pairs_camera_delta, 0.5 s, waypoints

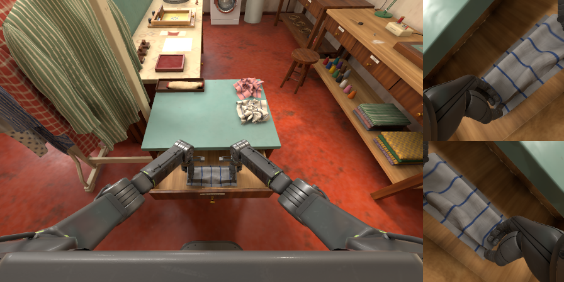R 107 176 819, 1 96 29, -1 -29 96, 15, tips 12 26 104, 20 53 105, 5 54 105, -8 34 55, -19 33 48. L -103 177 817, 0 96 29, 0 29 -96, 13, tips 12 -27 105, 20 -51 105, 5 -53 105, -8 -33 54, -18 -33 49. Base. Head 0 54. Camera 1490, 0 -58 -82

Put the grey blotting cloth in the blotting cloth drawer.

R: position x=+0 y=+3 z=-10 rotation rx=-0.4 ry=+0.0 rz=-0.1 grip=+19 thumb thumb_x=+0 thumb_y=-10 thumb_z=+0 index index_x=+0 index_y=+11 index_z=+0 middle middle_x=+0 middle_y=+10 middle_z=+0 ring ring_x=+0 ring_y=+0 ring_z=+0 little little_x=+1 little_y=+0 little_z=+1 | L: position x=+0 y=+3 z=-9 rotation rx=-0.1 ry=+0.0 rz=+0.0 grip=+21 thumb thumb_x=+1 thumb_y=+11 thumb_z=+0 index index_x=+0 index_y=-12 index_z=+1 middle middle_x=+0 middle_y=-11 middle_z=+0 ring ring_x=+0 ring_y=+0 ring_z=+1 little little_x=+0 little_y=+0 little_z=+0 | base forward=+0 left=+0 turn_left=+0.0 | head pan=+0.1 tilt=+0.0
